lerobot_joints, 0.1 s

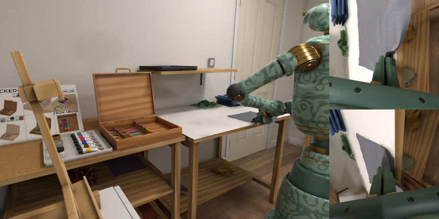R joints 44 56 -105 133 -9 -85 31, 352 -171 34, 81 20 -55, -53 -14 -84, 2. L joints 62 32 -120 126 4 -92 37, 364 53 28, 75 -36 -55, -50 24 -83, 3. Torso joints 334. Base. Camera -409 1245 397, 83 -51 -23, -52 -85 0
{"right_j1.pos": 44.3, "right_j2.pos": 55.7, "right_j3.pos": -104.8, "right_j4.pos": 133.3, "right_j5.pos": -9.1, "right_j6.pos": -85.2, "right_j7.pos": 31.2, "right_grip.pos": 2, "left_j1.pos": 62.1, "left_j2.pos": 32.4, "left_j3.pos": -120.0, "left_j4.pos": 125.6, "left_j5.pos": 4.3, "left_j6.pos": -91.7, "left_j7.pos": 37.4, "left_grip.pos": 2, "t1.pos": 334.4, "forward.pos": 0.0, "left.pos": 0.0, "turn_left.pos": 0.0}

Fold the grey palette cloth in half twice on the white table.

{"right_j1.pos": 49.3, "right_j2.pos": 57.0, "right_j3.pos": -104.4, "right_j4.pos": 136.0, "right_j5.pos": 0.0, "right_j6.pos": -83.9, "right_j7.pos": 28.3, "right_grip.pos": 3, "left_j1.pos": 65.7, "left_j2.pos": 33.9, "left_j3.pos": -118.3, "left_j4.pos": 128.3, "left_j5.pos": 11.0, "left_j6.pos": -89.0, "left_j7.pos": 35.2, "left_grip.pos": 3, "t1.pos": 334.5, "forward.pos": 0.1, "left.pos": 0.0, "turn_left.pos": 0.0}
